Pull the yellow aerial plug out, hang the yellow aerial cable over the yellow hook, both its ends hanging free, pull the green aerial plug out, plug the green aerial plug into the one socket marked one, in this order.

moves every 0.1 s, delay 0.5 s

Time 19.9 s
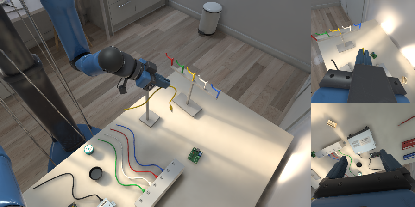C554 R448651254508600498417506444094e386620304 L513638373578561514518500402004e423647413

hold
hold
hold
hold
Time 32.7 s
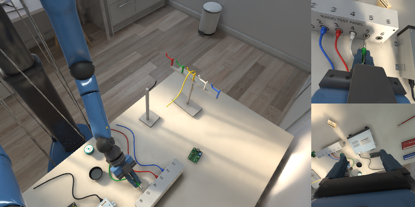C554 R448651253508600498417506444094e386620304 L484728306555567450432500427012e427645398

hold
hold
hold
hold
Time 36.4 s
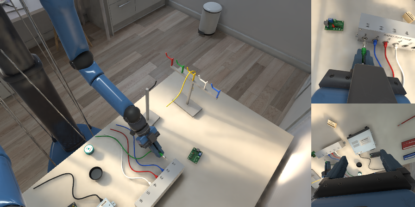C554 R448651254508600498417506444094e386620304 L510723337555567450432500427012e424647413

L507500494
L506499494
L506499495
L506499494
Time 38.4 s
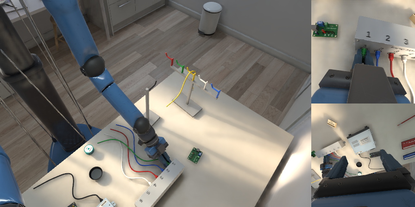C554 R447650254508600498417506444094e386620304 L519728328554568450432500427012e438644401

hold
hold
L499500501500500500516
hold
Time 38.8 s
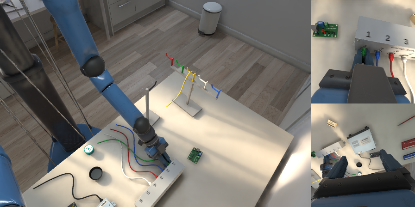C554 R448651254508600498417506444094e386620304 L519728328554568450432500427012e437644401

hold
hold
hold
hold
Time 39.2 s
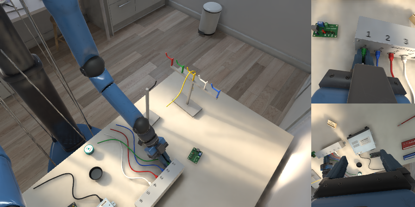C554 R448651253508600498417506444094e386620304 L519728328554567450432500427012e437644401

L500498500
L499495501
L497490502
L495481505
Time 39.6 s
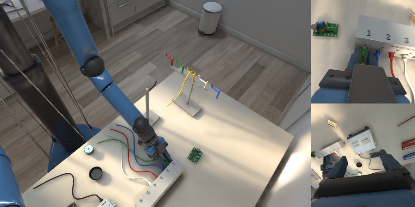C554 R448651254508600498417506444094e386620304 L519729329554567450432500427028e437644402

L492472507
L488468511
L484467515
L481466519
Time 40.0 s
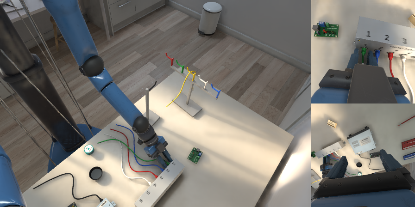C554 R448651254508600498417506444094e386620304 L518726329554567450432500427028e435645404

L479465520
L480469518
L483474516
L488482511
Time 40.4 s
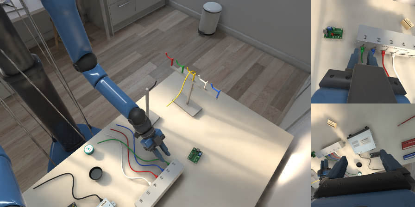C554 R448651254508600498417506444094e386620304 L513713334554567450432500427028e424647413

L493489506
L497495503
hold
hold
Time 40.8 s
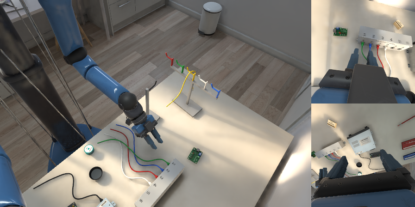C554 R448651254508600498417506444094e386620304 L504699342554567450432500427028e412646423

hold
hold
hold
hold
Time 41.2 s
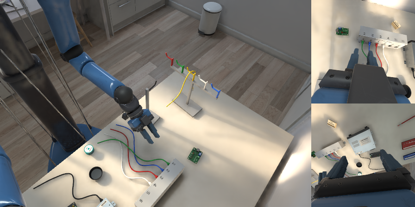C554 R448651254508600498417506444094e386620304 L502696344554567450432500427028e410646425

hold
hold
hold
hold
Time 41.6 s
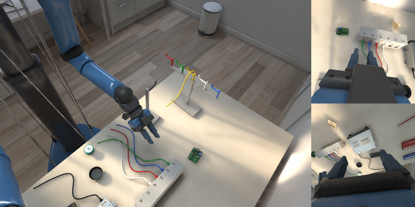C554 R448651254508600498417506444094e386620304 L502696344554567450432500427028e410646425

hold
hold
hold
hold
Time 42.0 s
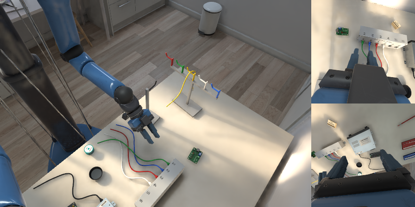C554 R448651254508600498417506444094e386620304 L502696344554567450432500427028e410646425

done
